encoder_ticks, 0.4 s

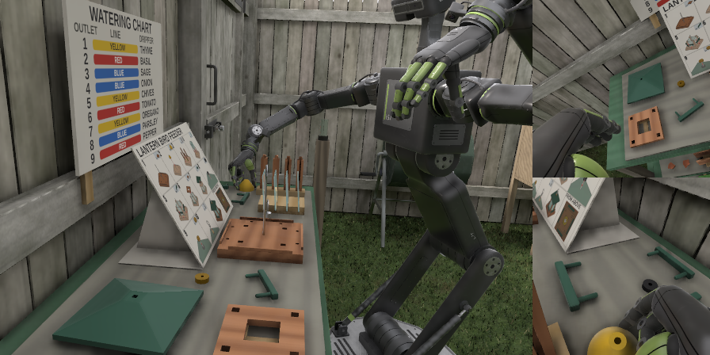R joints 63 61 -88 80 123 -33 -19, 516 -275 847, -16 44 -88, 94 34 0, 35, tips 16 11 124, 15 78 125, 6 44 64, -10 41 57, -22 41 52. L joints 52 90 -13 90 90 -92 0, 388 543 1210, 0 0 -100, -100 0 0, 96, tips 15 12 123, 21 -106 124, 4 -106 125, -13 -107 122, -28 -104 102. Torso joints 450. Base. Camera 828 1140 1271, -26 -93 -26, -97 25 4
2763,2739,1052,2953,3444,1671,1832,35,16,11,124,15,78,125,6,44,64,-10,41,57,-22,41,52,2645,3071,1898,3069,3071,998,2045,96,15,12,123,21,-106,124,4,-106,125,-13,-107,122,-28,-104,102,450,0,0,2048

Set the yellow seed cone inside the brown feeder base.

2799,2763,1048,2992,3415,1654,1882,20,16,35,120,17,55,120,6,45,63,-10,42,56,-22,42,51,2644,3074,1897,3069,3074,1000,2045,96,15,12,123,21,-106,124,4,-106,125,-13,-107,122,-28,-104,102,450,0,0,2048
